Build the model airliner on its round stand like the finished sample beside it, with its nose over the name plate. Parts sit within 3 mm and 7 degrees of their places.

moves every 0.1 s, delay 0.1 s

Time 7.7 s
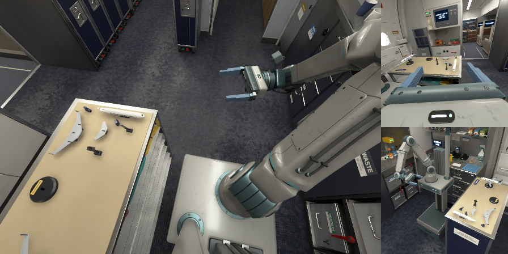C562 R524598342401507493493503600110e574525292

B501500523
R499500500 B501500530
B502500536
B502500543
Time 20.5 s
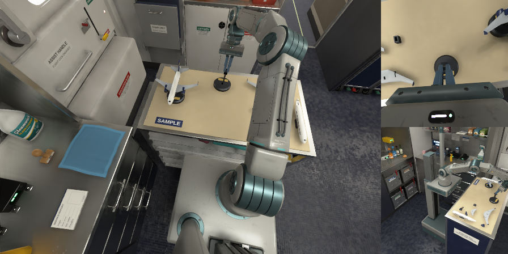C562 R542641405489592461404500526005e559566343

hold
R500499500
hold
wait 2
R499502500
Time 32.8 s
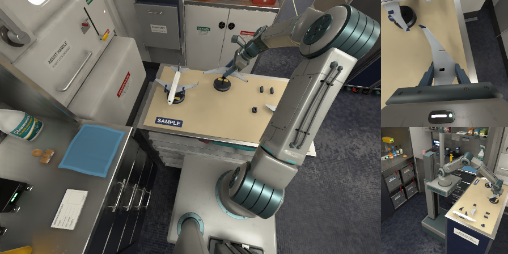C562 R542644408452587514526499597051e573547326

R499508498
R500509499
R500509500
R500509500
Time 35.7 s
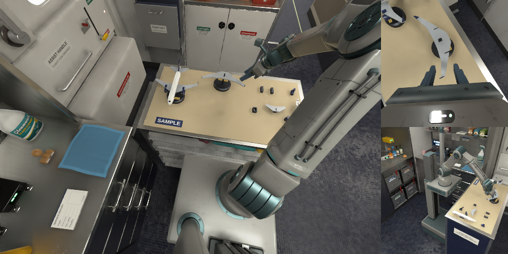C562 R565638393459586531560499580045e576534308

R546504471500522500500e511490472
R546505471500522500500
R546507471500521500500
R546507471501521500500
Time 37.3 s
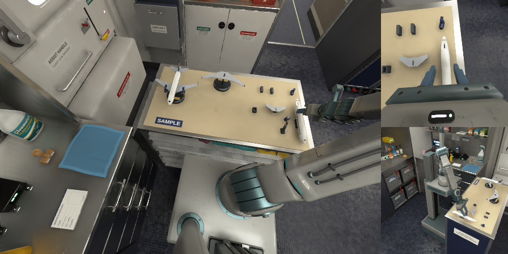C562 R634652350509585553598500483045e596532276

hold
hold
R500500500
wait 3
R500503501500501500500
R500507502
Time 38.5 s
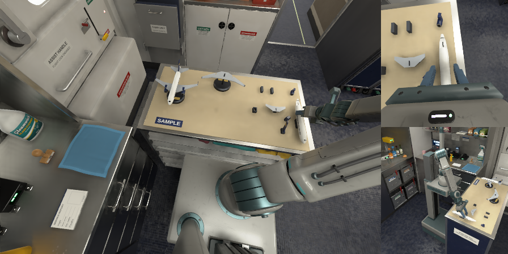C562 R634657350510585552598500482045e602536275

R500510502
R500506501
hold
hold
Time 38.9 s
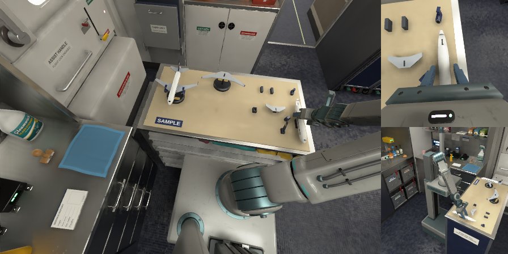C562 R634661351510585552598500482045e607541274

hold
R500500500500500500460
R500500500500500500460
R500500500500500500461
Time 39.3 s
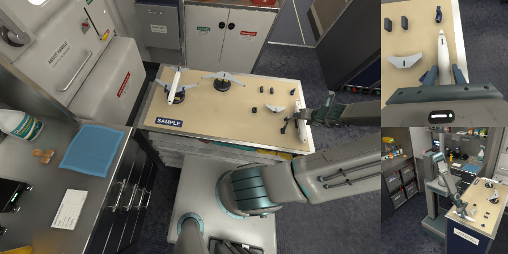C562 R634661351510585552598500482028e607541273

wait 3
R500497500
R500494500
R498488500500499500500
R496483502500497500500
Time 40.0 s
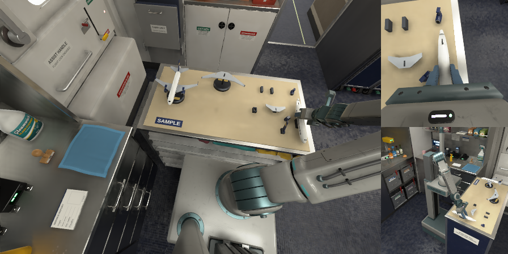C562 R635660351510585552598500482028e606540274

R489480507500490500500
R480478513500483500500
R471479519500475500500
R464482523500469500500
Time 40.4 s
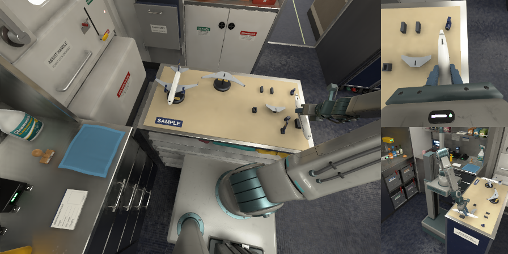C562 R630652354502584554600500496028e597533279

R460485525500465500500
R459485525500464500500
R458486524500463500500
R459486524500463500500
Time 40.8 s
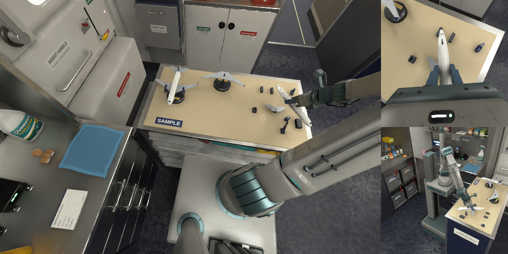C562 R613645364477585548590500543028e592532286

R460487524500464500500e501509520
R460488523500464500500
R460489523500464500500
R460489523500464501500
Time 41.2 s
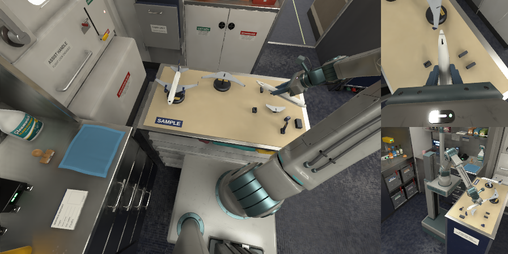C562 R596640374456585529555499584028e591536295

R461490523500464501500
R463492522500464500500
R463494522500464500500
R463496522500464500500
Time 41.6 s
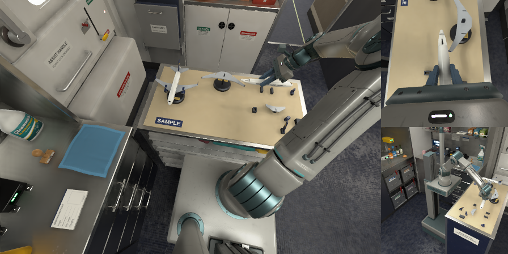C562 R579636384447585502504500600028e589543309

R464498522501464500500
R465500522501464500500
R465501523500464500500
R466502524500464500500
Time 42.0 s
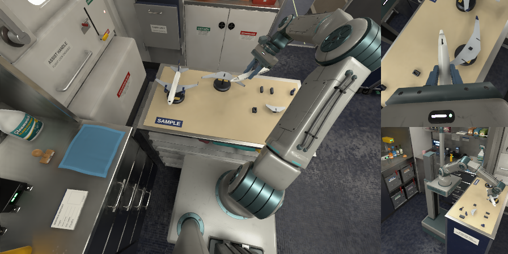C562 R564635393453585476452499588028e583554325

R467503523500464500500
R468504523500465500500
R471506521500469500500
R477507517500475500500
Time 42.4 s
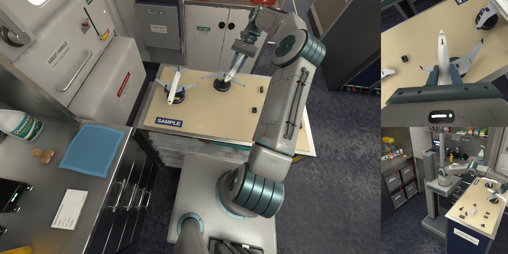C562 R549636402472585455414499551028e568570342

R486506510501484500500
R494504505501492500500
R498502502500497500500
R499501502500499500500
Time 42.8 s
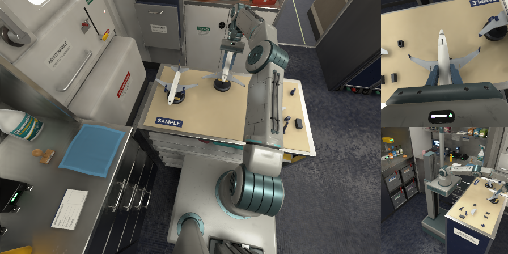C562 R543639407485585450404499527028e556581349

hold
hold
hold
hold
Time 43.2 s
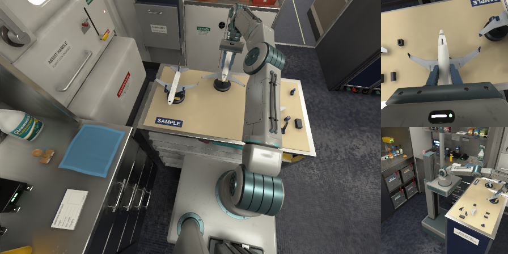C562 R542639408486585449403499526028e555582350

hold
R499500496
R498501492
R497502485501500500500e515476489
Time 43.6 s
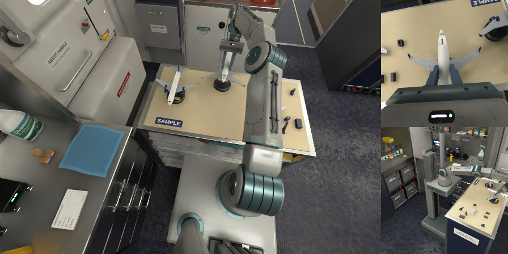C562 R542640407486585449403499526028e556581349

R496504480e517472486
R496505479e514476487
R496506484
R497507491
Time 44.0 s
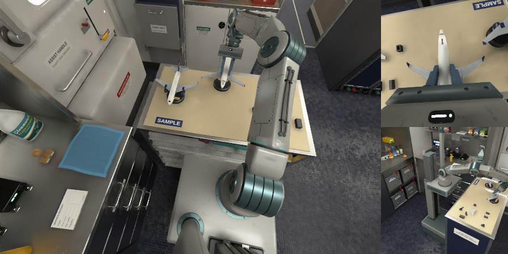C562 R540641399486586450403499526028e561571345

R499508496
R500508499
R500508500
R500506500
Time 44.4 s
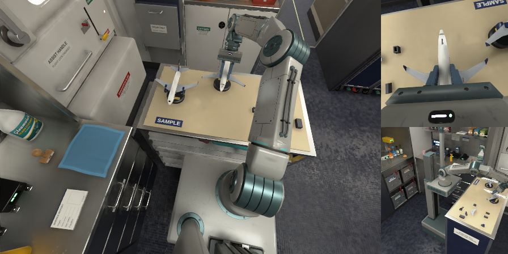C562 R540645397486585450403499526028e563569344

R500504500
hold
hold
hold
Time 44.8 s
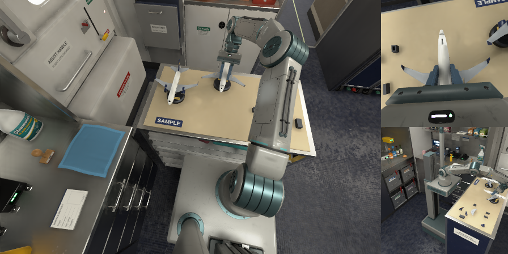C562 R540646397486585450403499526028e563570344

hold
hold
R500500500500500500518
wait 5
R500496500
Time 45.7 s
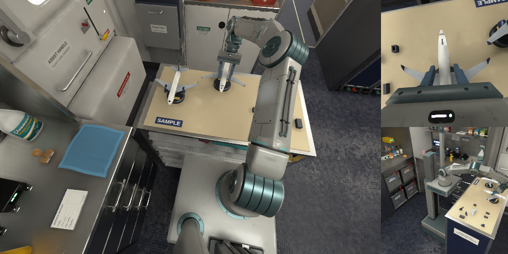C562 R540646398486585450403499526046e563570344

R500492501
R501486502
R503481502501502500500
R508479502501508499500
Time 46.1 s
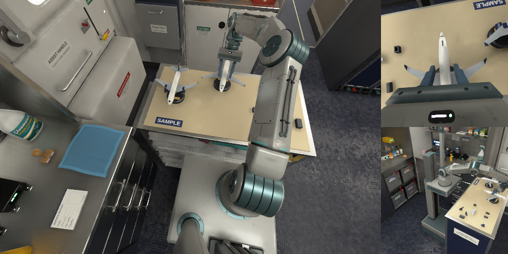C562 R540642398485586450404499526046e562569344

R514481501502514499484
R522489501503522498500
R529494500504530498500
R533499499505534497500
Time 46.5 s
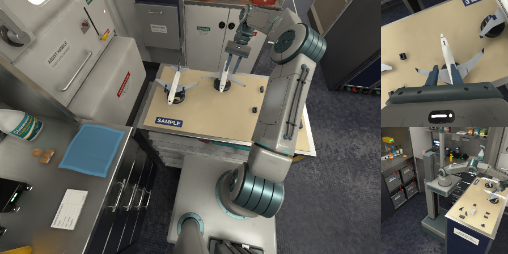C562 R547636399476588458413500550030e567563339

R535503499505535496500e527479475
R535505500504536495500
R536506500503536495500
R537505500503536495500
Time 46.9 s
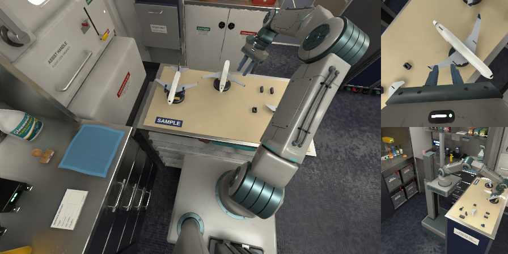C562 R562637399465591480450499587030e577555329

R537506500502536494500
R538506500501536494500
R538507500500536494500
R539507499500536494500
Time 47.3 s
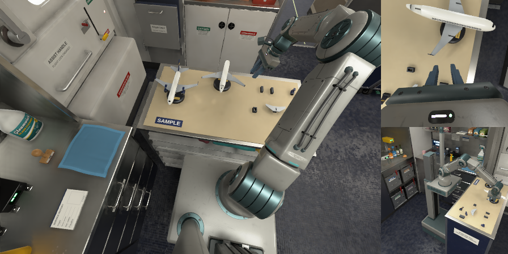C562 R578640399467594501501499600030e581548321

R539507498499535494500
R540508498498535494500e500495496
R540508498497536494500e499498499
R540509497496536495500
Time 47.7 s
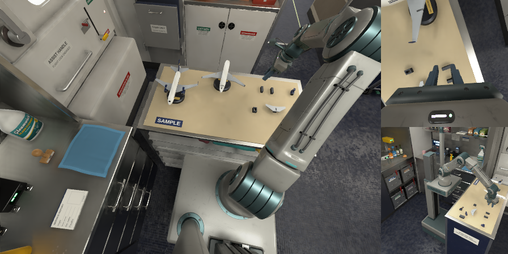C562 R595643398479597513551500586030e581545318

R539508496496536495500
R539509496495536496500
R539509496495536497500
R539510495494536497500
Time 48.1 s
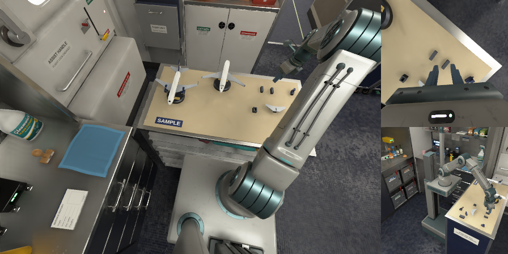C562 R612647397492599515588500548030e580546321

R538510495494535498500
R538511495494535499500
R538512495494535499500
R534512495494533500500
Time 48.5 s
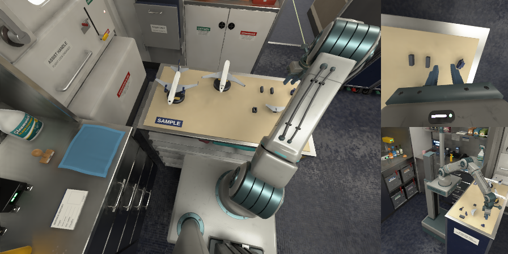C562 R628651395499600508600501497030e580553327

R529511495495528500500
R520508496497520500500
R512505498498512500500
R506503499499506500500
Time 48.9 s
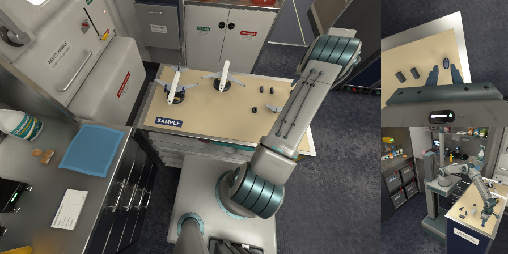C562 R639656393500600502592501462030e584564332

R503501500500503500500
hold
R500500500
hold
hold
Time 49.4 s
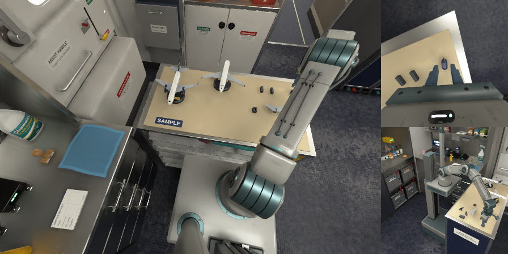C562 R640656393500600501591501458030e585566332

hold
R500502500
R499505500
R499508500
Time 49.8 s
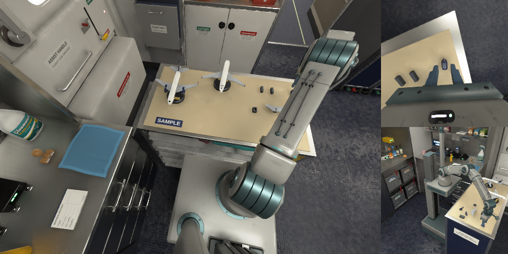C562 R640657393500600501591501458030e585566332

R499509500
R500507500e504502499
R500504500
hold
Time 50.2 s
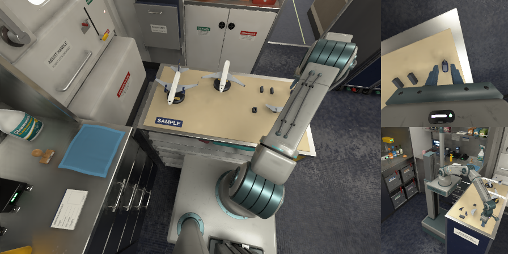C562 R640660393500600501591501458030e586567333

hold
hold
R500500500500500500478
hold
hold
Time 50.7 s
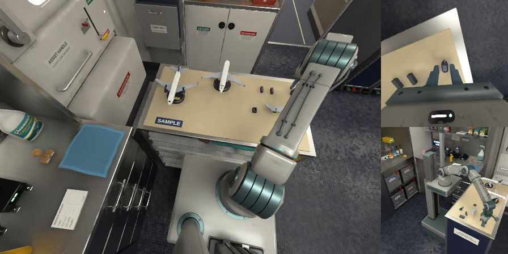C562 R640660393500600501591501458012e586567333

R500500500500500500497
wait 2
R500498500
R500494500500499500500
R499487500500498500500
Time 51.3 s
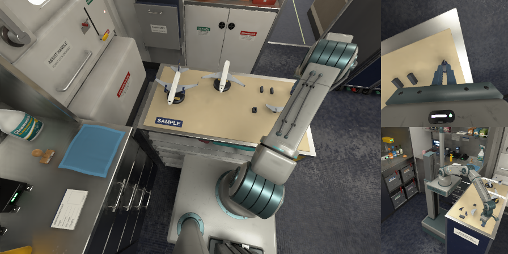C562 R640660393500600501591501458009e586567332

R496481501500495500500
R489479502500488500500
R482479504500481500500
R476482506500474500500
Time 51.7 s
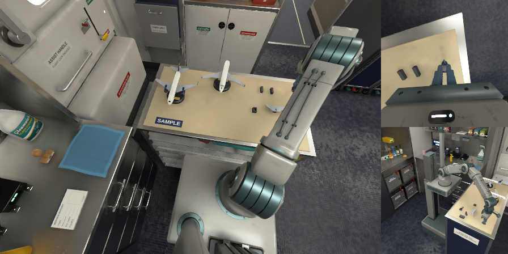C562 R637652394500600501595501470009e584563331

R472486507500468500500
R469490507500465500500
R468491507500464500500
R468492507500464501500
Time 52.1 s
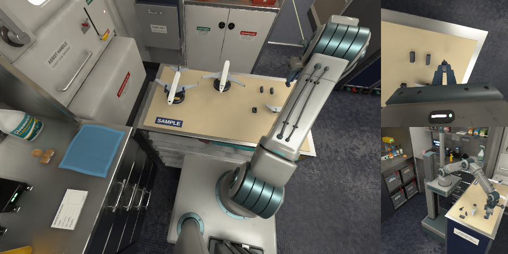C562 R625647397500600501599500517009e579556329

R468493507500465501500
R469494508500465500500
R468493508500464500500
R468493507500464500500e495492496
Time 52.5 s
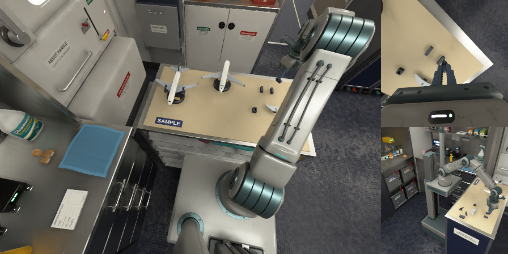C562 R611644400500600501577499564009e575551328

R469494507500464500500e496493496
R469494507500464500500e495494497
R468495507499465500500
R469495507499465500500
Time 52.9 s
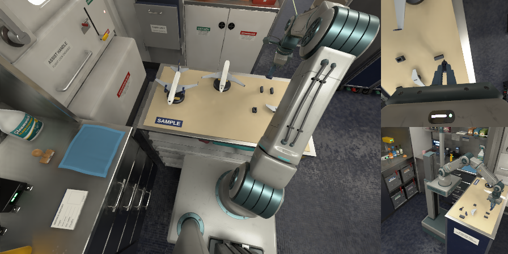C562 R597641403500600501533499594009e572547326

R469496507500464500500
R468496508500464501500
R468496508500464501500
R469496508500465500500
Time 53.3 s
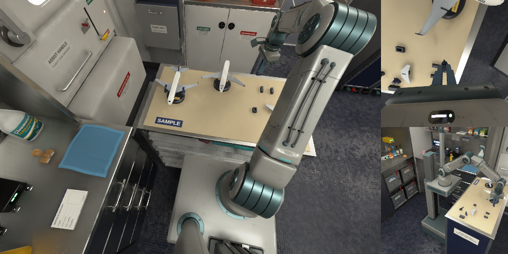C562 R584639406500600501481499598009e569546326

R469496507500465500500
R468497507500464500500
R468498507500464500500
R468499507500465500500e498503504
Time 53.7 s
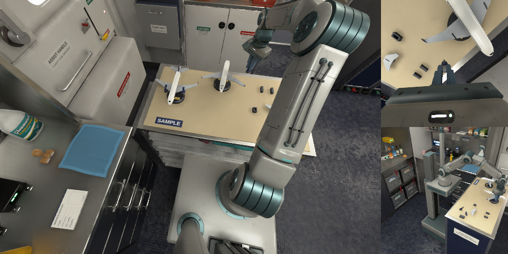C562 R570638409500600501434499575009e567546327

R470501507500466500500
R475507507500470500500
R478512506500475500500
R485518503500484500500
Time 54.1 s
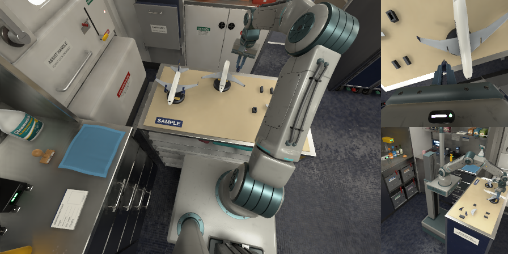C562 R558640412500600501407500537009e565548329

R493520501501491500500
R497516500
R499509500
R500504500
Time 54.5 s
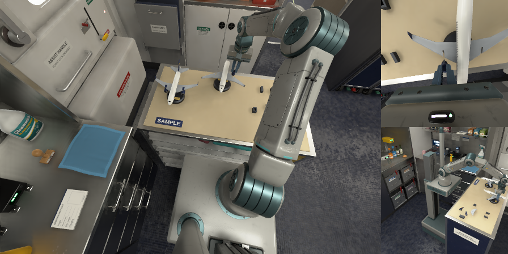C562 R555647412500600502403500525009e565551332

R501502500
R500501500
hold
R500500500
hold
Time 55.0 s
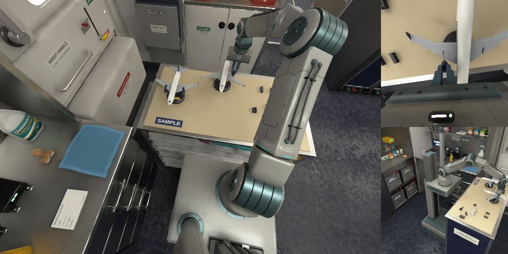C562 R555648412500600502403500526009e565552332

hold
R500500499
hold
R499500496
R498501494500501500500
R498500491
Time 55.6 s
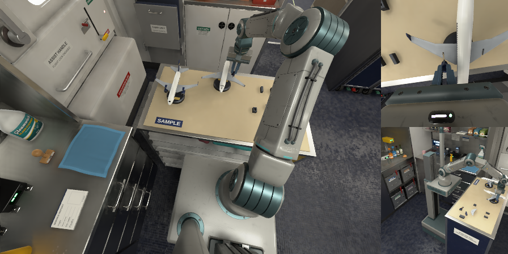C562 R555648411500600502403500526009e565551332

R498500490499501500500
R498500490
R497500491500501500500
R497500491
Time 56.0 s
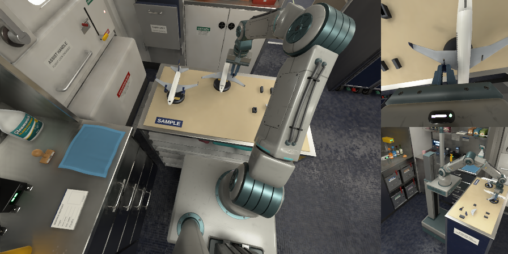C562 R554648407500600501404500527009e565549330

R498500492
R499500494
hold
R500500498
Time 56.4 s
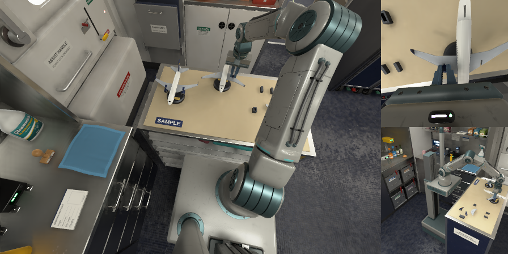C562 R553648404500600502404500528009e564546328

R500500499
hold
hold
hold
R500500500500500500511
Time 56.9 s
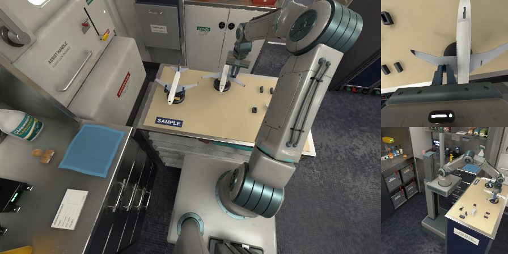C562 R553648404500600502404500528009e564546328

hold
hold
hold
hold
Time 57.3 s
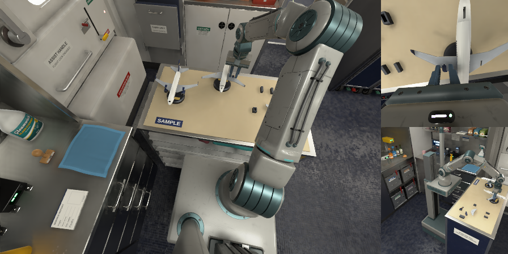C562 R553648404500600502404500528020e564546328

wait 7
R500497500
R500492499
R502486498500501500500
R506483495500502500500
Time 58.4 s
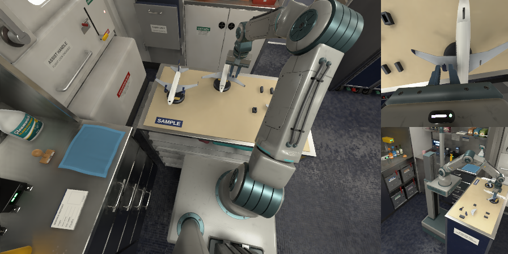C562 R553647404500600502404500528020e564545327

R514483488500504500500
R522486480500507500510
R531492473500510500500e513485477
R537498468500511500500
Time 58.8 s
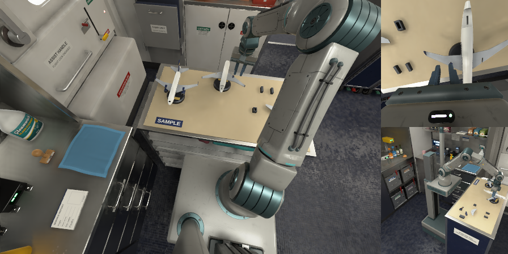C562 R559640399501600502406500534026e566540321

R541503466500512500500
R541505465500512500500
R540508465499512501500
R540510465499512501500
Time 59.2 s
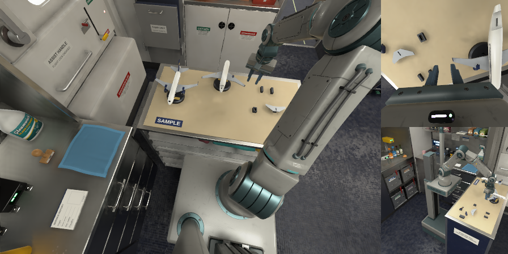C562 R575640385501600502413500549030e571534311

R540511465500513500500
R540511465500513500500
R540512465500512500500
R539514466500512500500
